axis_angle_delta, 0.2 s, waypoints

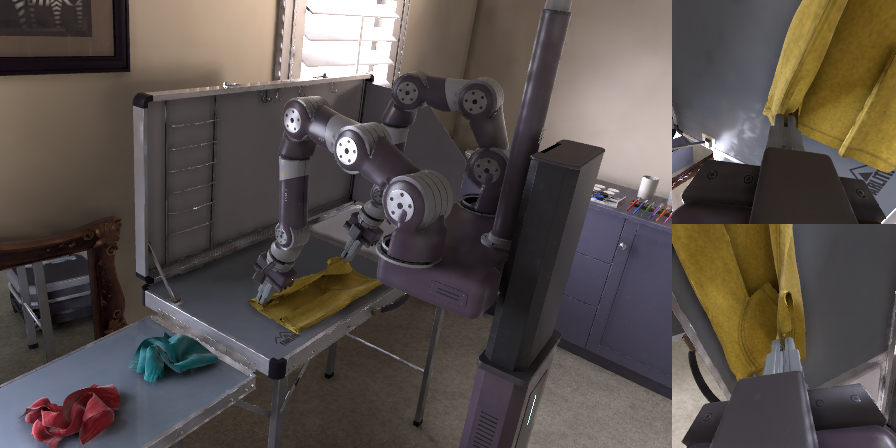R 394 -136 879, 36 6 -93, 93 -5 36, 4. L 461 136 826, 37 -5 -93, -93 2 -37, 3. Base. Camera -388 1158 1580, 50 -78 -37, -81 -58 11

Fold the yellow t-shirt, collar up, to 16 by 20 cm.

right position: -2.0 0.1 -1.5; rotation: 0.27 -0.96 0.02 2.8; gripper: 0.6
left position: -0.5 0.0 -0.5; rotation: -0.06 -1.00 0.00 2.6; gripper: 0.6
base: 0.0 0.0 0.0
